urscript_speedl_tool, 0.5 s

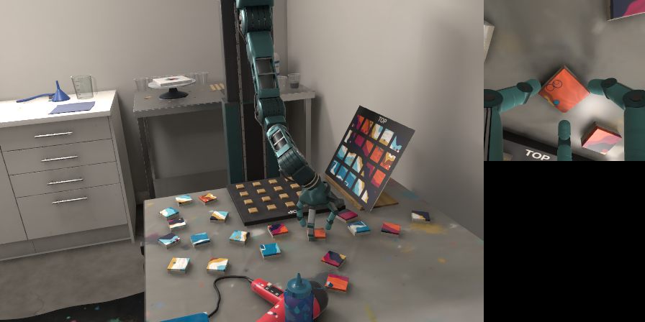R 189 674 1093, 0 100 0, -98 0 -19, 71, tips 0 -44 152, 37 22 152, -38 22 152. Base. Camera 705, -2 37 93, 100 6 0

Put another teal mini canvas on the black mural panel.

speedl(in_tool([0.001, 0.000, 0.018, 0.00, 0.00, 0.00]), a=5)
rq_move(133)
set_thumb([0.000, 0.000, 0.000])
set_index([0.000, 0.000, 0.000])
set_middle([0.000, 0.000, 0.000])
set_base([0.000, 0.000, 0.000])
